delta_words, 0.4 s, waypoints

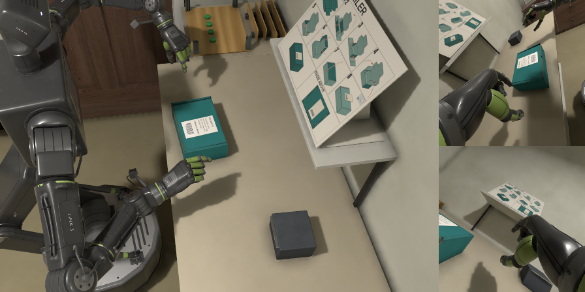R -29 1046 696, 74 50 45, 43 -86 26, 43, tips 15 7 124, 15 86 126, 6 44 74, -10 40 66, -21 39 60. L -127 1016 1131, 12 98 -14, -65 18 74, 43, tips 15 -7 124, 15 -86 125, 7 -43 74, -10 -40 66, -21 -39 60. Base. Camera 1184, 2 80 60, 100 -2 0

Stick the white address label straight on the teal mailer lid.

done
